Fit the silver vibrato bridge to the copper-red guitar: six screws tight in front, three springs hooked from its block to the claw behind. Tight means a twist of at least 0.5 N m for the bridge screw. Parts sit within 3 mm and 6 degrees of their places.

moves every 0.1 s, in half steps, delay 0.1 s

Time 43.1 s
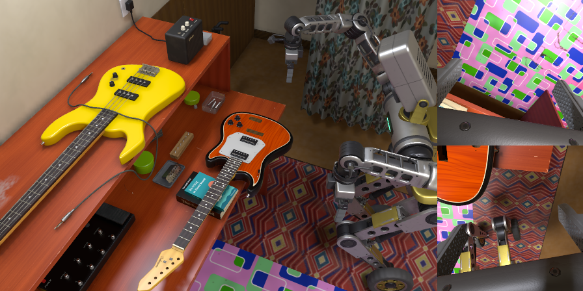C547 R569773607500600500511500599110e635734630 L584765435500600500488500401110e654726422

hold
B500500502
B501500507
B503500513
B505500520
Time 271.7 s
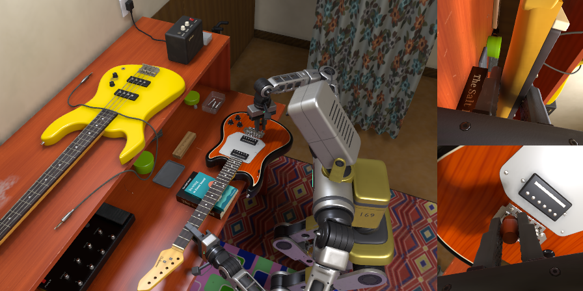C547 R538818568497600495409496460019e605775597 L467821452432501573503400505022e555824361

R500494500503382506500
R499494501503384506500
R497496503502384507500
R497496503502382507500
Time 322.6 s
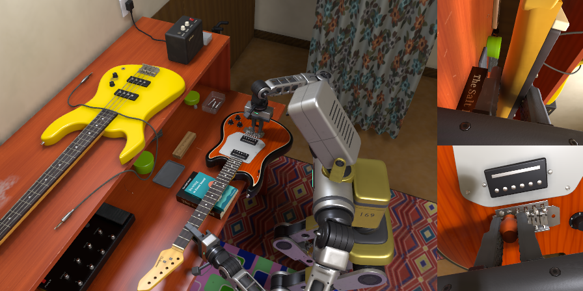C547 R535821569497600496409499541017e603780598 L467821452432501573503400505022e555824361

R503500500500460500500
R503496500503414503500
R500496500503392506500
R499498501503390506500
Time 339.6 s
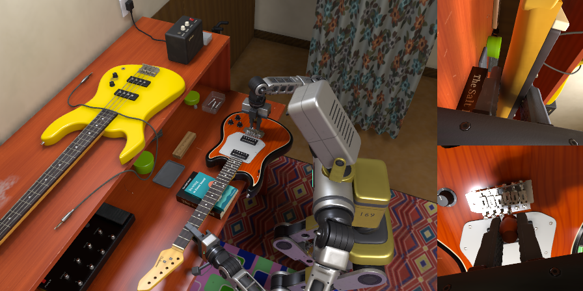C547 R533818571497600495591500459017e598786598 L467821452432501573503400505022e555824361

R499500501503380506500
R500500500503380506500
R499502499503382506500
R499500499503382506500
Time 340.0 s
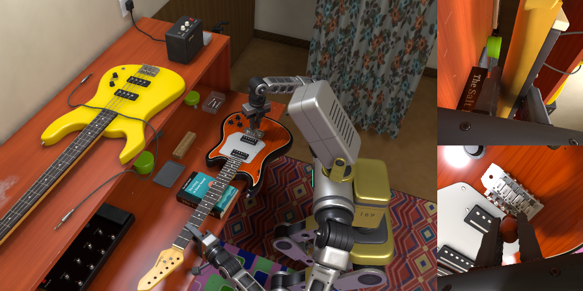C547 R533817571497600496583505555017e598786598 L467821452432501573503400505022e555824361

R500500500503382506500e504492501
R500504500503382506500
R500506500502398504500
R499506499500480500500
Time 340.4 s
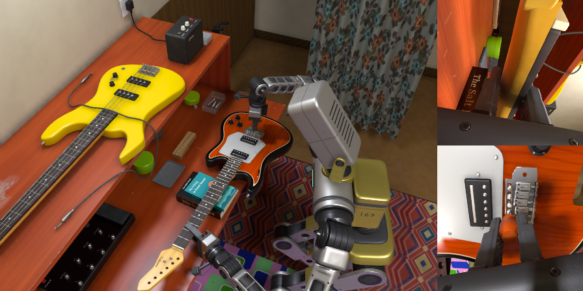C547 R533818571497600496509505599017e599785598 L467821452432501573503400505022e555824361

R499506499498568496500
R499506499497610494500
R500506500497622494500
R499506501497624494500
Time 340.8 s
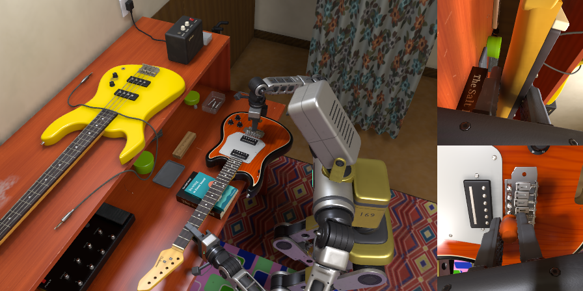C547 R533818571497600495523505597017e599785598 L467821452432501573503400505022e555824361

R499506501498624493500
R499506501498624493500
R499504501498624493500
R499504501498624493500
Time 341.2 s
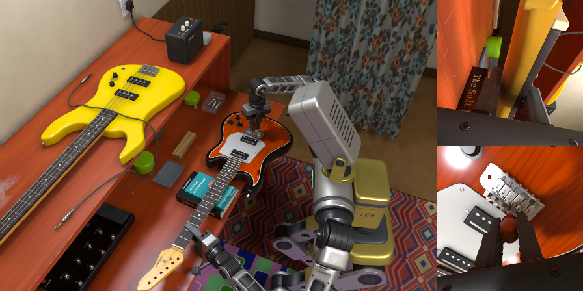C547 R533818571497600495594505533017e599784598 L467821452432502573503400505022e555824361

R499506501498624493500
R499504501498624493500
R500504503498624493500
R500504503497624492500
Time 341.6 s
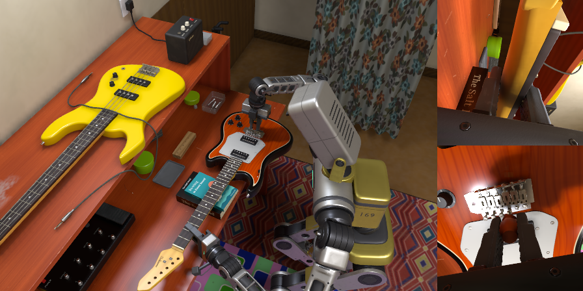C547 R533818571496600495585500447017e599784598 L467821452432502573503400505022e555824361

R500504503497624492500
R501504501497624492500
R501504501497624492500
R501504501497624492500
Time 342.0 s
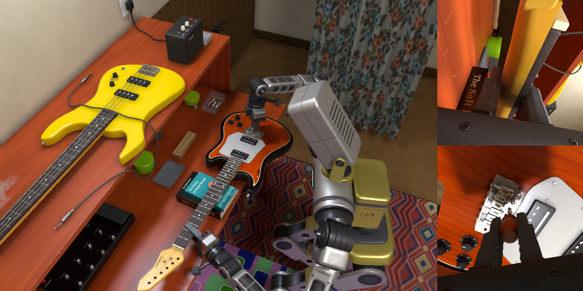C547 R533819571496600495511495401017e600783598 L467821452432502573503400505022e555824361

R501504501497624492500
R501504501495624490500
R501504501495624490500
R501504501497624492500
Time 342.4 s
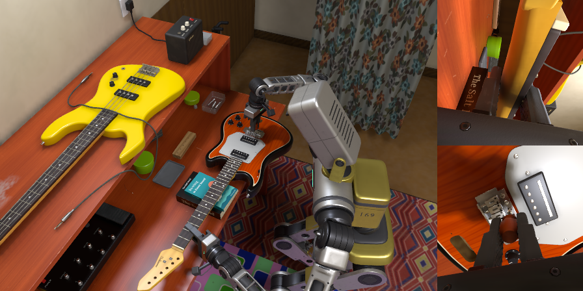C547 R533819571496600495429494430017e599784598 L467821452432501573503400505022e555824361

R501504501495622493500
R501504501495622493500
R500504500495624493500
R500504500495624493500
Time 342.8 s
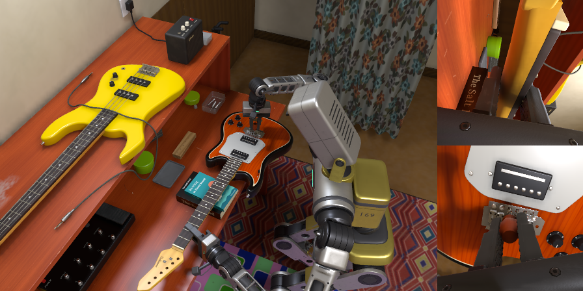C547 R533819571496600496401497511017e599784598 L467821452432501573503400505022e555824361

R500504500495616493500
R500504500497574494500
R500504500499530499500
hold
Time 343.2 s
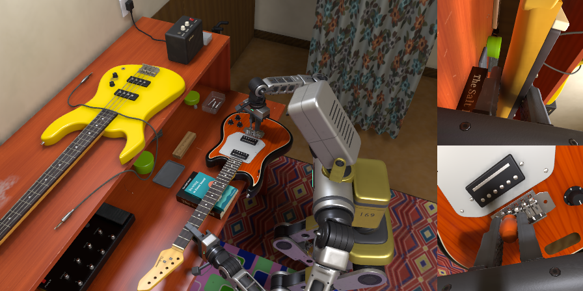C547 R533819571497600496432501574017e599784598 L467821452432501573503400505022e555824361

hold
R500498500501454501500
R500494500502404504500
R500494500503382506500
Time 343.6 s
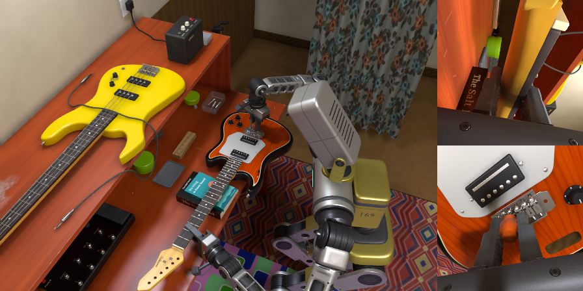C547 R533819571497600496434501575017e599784598 L467821452432501573503400505022e555824361

R500498500503382506500
R500500500503382506500
R500500500503382506500
R500500500503380506500
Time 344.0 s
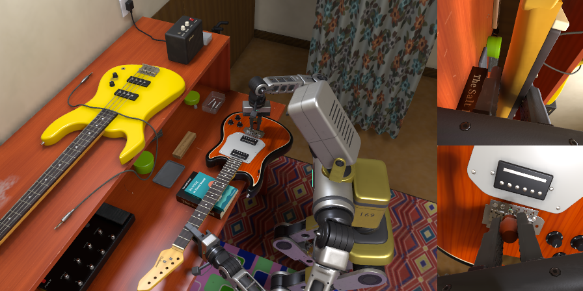C547 R533818571497600495401496486017e599784598 L467821452432501573503400505022e555824361

R500500500503380506500
R497500500505382507500
R497500500505382507500
R500500500503382506500
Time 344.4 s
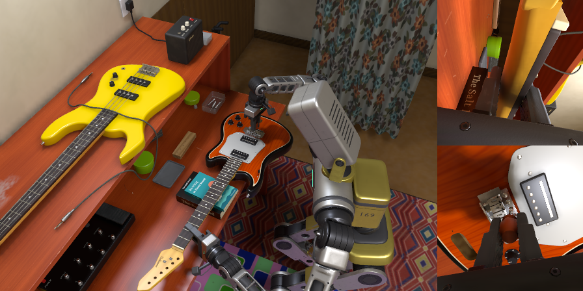C547 R533818571497600495449495414017e599785598 L467821452432501573503400505022e555824361

R500500500503382506500
R499500499503380506500
R499500499503380506500
R500500500503382506500
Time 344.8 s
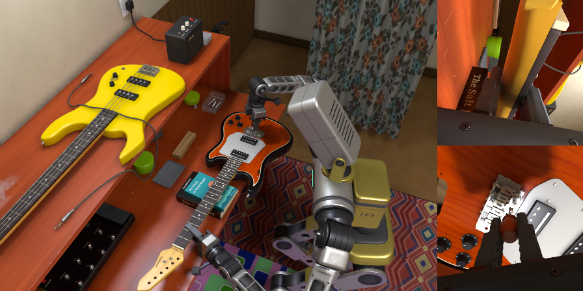C547 R533818571497600496525497403017e599785598 L467821452432501573503400505022e555824361

R500500500503382506500
R500500500503382506500
R500502500502382504500
R500500500503380506500
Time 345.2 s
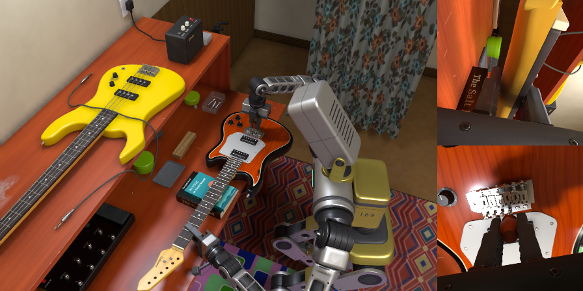C547 R533818571497600496595502469017e599785598 L467821452432501573503400505022e555824361

R499500499503380506500
R500500500503382506500
R500500500503382506500
R500500500503382506500
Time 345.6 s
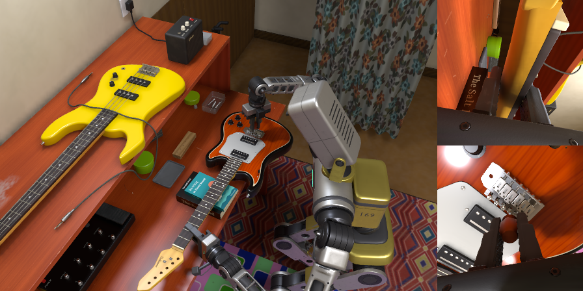C547 R533818571497600495583505555017e599785598 L467821452432501573503400505022e555824361

R500502500503380506500
R500504500503380506500
R499506499503398506500
R499506499501482501500
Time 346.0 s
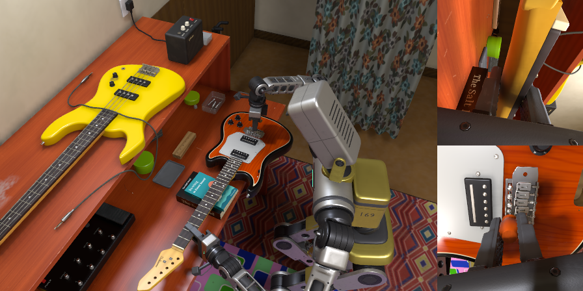C547 R533818571497600495508505600017e599785598 L467821452432501573503400505022e555824361

R500506500498570496500
R500504500497612494500
R500504500498622493500
R500504500498624493500
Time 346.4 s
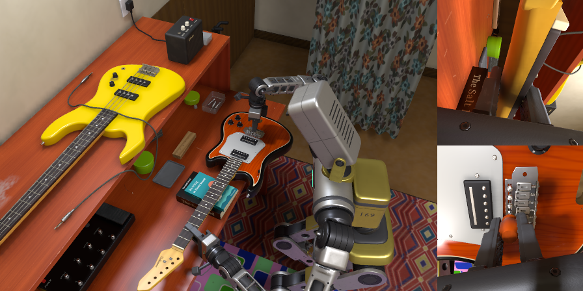C547 R533819571497600495534506594017e599785598 L467821452432501573503400505022e555824361

R499504501498624493500
R500504500497624492500
R500504500498624493500
R500504500498624493500
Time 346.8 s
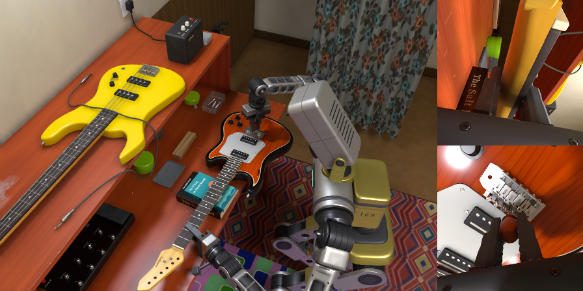C547 R533819571497600495590505543017e599785598 L467821452432501573503400505022e555824361

R501504501497624492500
R501504501497624492500
R501504501497624492500
R500504500497624492500
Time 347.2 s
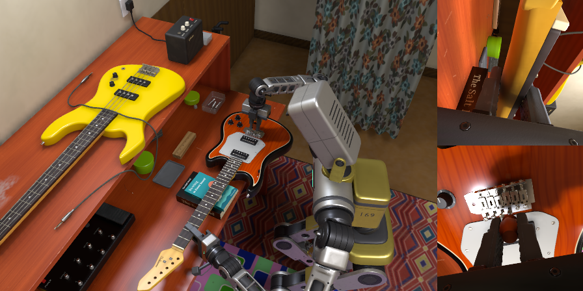C547 R533819571496600495590501456017e600784598 L467821452432501573503400505022e555824361

R500504500497624492500
R501504501497622492500
R501504501497622492500
R501504501497624492500
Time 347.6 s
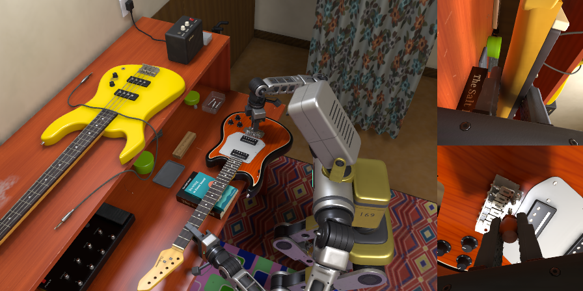C547 R533819571496600495522496402017e599784598 L467821452432501573503400505022e555824361

R500504500497624492500
R500504500497624492500
R500504500495624493500
R500504500495624493500
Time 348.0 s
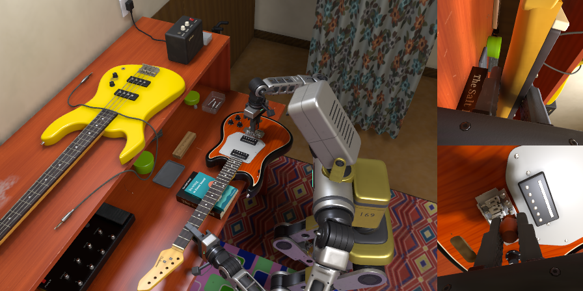C547 R533819571497600496437494422017e599784598 L467821452432501573503400505022e555824361

R500504500495622493500
R500504500495622493500
R500504500495624493500
R500504500495624493500
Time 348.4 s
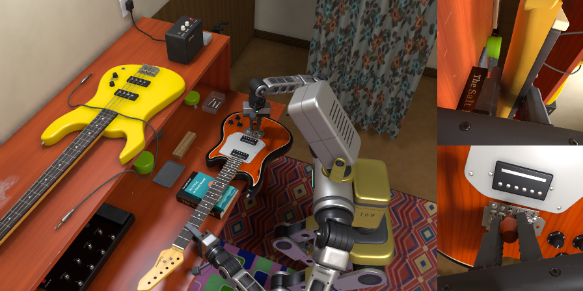C547 R533819571497600496401497512017e599784598 L467821452432501573503400505022e555824361

R500504500495614493500
R500504500498574496500
hold
hold
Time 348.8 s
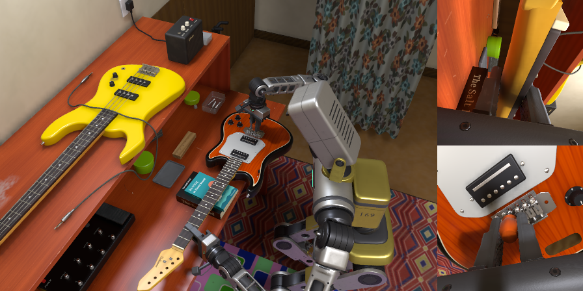C547 R533819571497600495435501576017e600783598 L467821452432501573503400505022e555824361

hold
R500498500501454501500
R500494500502404504500
R499494501503384506500
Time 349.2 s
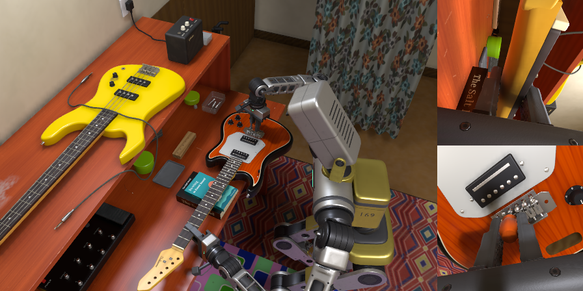C547 R533819571497600495427501568017e599784598 L467821452432501573503400505022e555824361

R499498501503382506500
R500500500503382506500
R500500500503382506500
R500500500505380507500
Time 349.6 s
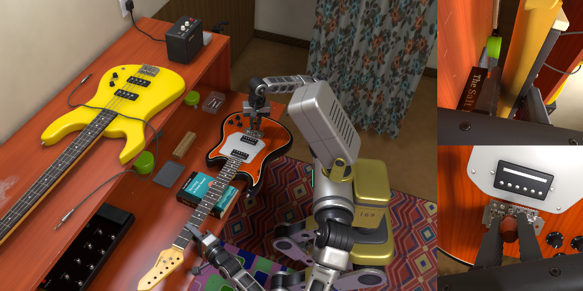C547 R533818571497600495401497486017e599784598 L467821452432501573503400505022e555824361

R499500499503380506500
R499500499503382506500
R499500501503382506500
R500500500503382506500
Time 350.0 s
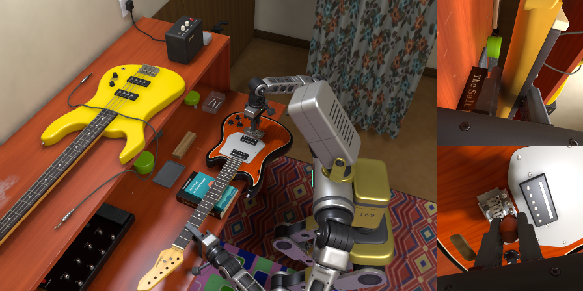C547 R533818571498600495440495420017e598785598 L467821452432501573503400505022e555824361

R500500500502382507500
R499500499502380507500
R500500500503380506500
R500500500503382506500
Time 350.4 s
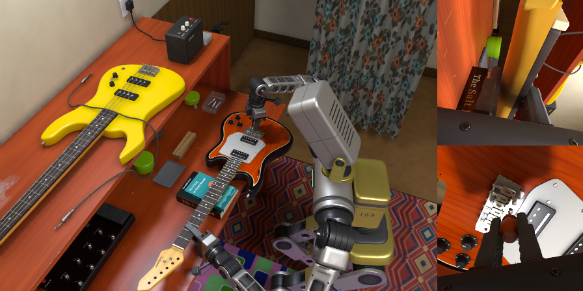C547 R533818571497600495525496403017e599784598 L467821452432501573503400505022e555824361

R500500500503382506500
R500500500503382506500
R500500500503382506500
R499500499503382506500
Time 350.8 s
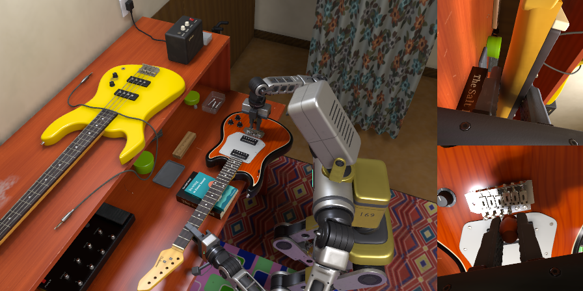C547 R533818571497600495591501459017e599785598 L467821452432501573503400505022e555824361

R499500499503380506500
R499500501503380506500
R499500501503382506500
R500500500503382506500
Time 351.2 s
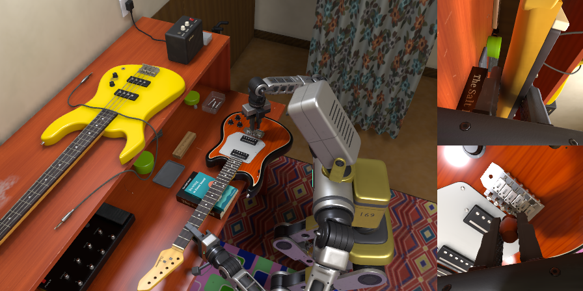C547 R533818571497600495583505555017e599785598 L467821452432501573503400505022e555824361

R500502500503382506500
R499504499503382506500
R499506499503398506500
R500506500501480501500
